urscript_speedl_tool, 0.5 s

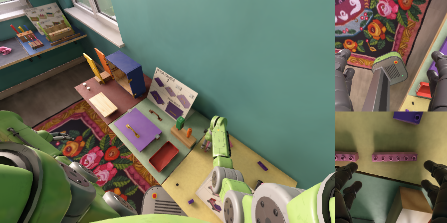R 280 889 355, -1 100 0, -46 0 -89, 108, tips 18 -62 147, 18 62 147, -18 62 147, -18 -62 147. L -530 627 205, 0 100 0, 51 0 86, 126, tips 18 74 147, 18 -74 147, -18 -74 147, -18 74 147. Base. Camera 955, 0 82 57, 100 0 0

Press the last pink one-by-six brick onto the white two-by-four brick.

speedl(in_tool([0.000, 0.008, 0.026, -0.01, 0.01, 0.00]), a=5) # right
rq_move(35) # right
set_thumb([0.000, 0.000, 0.000]) # right
set_index([0.000, 0.000, 0.000]) # right
set_middle([0.000, 0.000, 0.000]) # right
set_ring([0.000, 0.000, 0.000]) # right
speedl(in_tool([0.000, 0.000, 0.000, 0.00, 0.00, 0.00]), a=5) # left
rq_move(0) # left
set_thumb([0.000, 0.000, 0.000]) # left
set_index([0.000, 0.000, 0.000]) # left
set_middle([0.000, 0.000, 0.000]) # left
set_ring([0.000, 0.000, 0.000]) # left
set_base([0.000, 0.000, 0.000])
